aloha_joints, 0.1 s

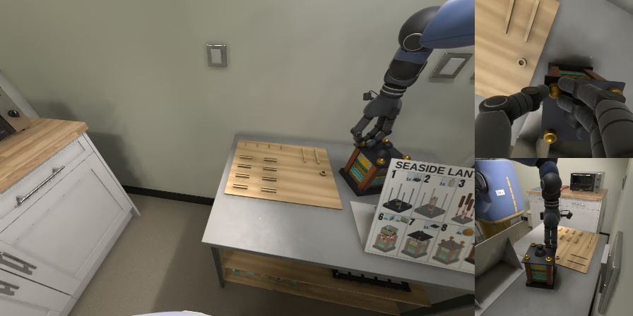R joints 128 32 -132 98 -66 28 -148, 809 -251 190, 0 0 -100, 48 -88 0, 11, tips 0 -18 176, 15 15 178, -15 16 177. Torso joints 590. Base. Camera 136 21 611, 70 24 -68, 32 -95 0
[2.232, 0.553, -2.306, 1.716, -1.150, 0.487, -2.578, 0.08, 0.000, -0.018, 0.176, 0.015, 0.015, 0.178, -0.015, 0.016, 0.177, 0.590, 0.000, 0.000, 0.000]

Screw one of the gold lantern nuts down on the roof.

[2.218, 0.561, -2.285, 1.711, -1.171, 0.480, -2.408, 0.00, 0.000, -0.009, 0.173, 0.015, 0.008, 0.175, -0.015, 0.011, 0.175, 0.589, 0.000, 0.000, 0.000]
